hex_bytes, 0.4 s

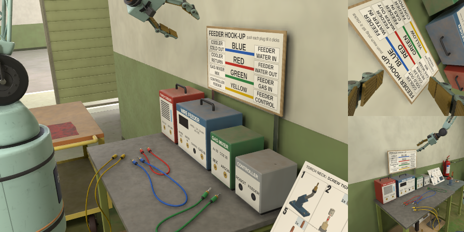R 34 72 1381, 67 47 58, -72 59 35, 108. Camera 726, -2 31 95, 100 5 0

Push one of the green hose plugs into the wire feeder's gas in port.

AC07F79D77AA881348C65
